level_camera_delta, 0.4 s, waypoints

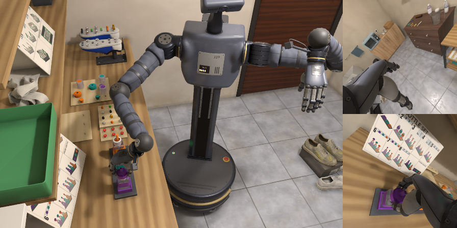R -203 1064 780, 0 100 0, -99 0 15, 38, tips 15 19 124, 23 73 125, 6 72 125, -10 43 56, -22 42 51. L 499 713 866, 0 100 0, 15 0 99, 96, tips 15 12 123, 21 -106 124, 4 -106 125, -13 -107 122, -28 -104 102. Base. Camera 1184, 1 68 74, 100 -1 0

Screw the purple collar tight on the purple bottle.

R500500500500500500508t500495500i501504500m501504500r500499500l501500500 L500500500 B500500500
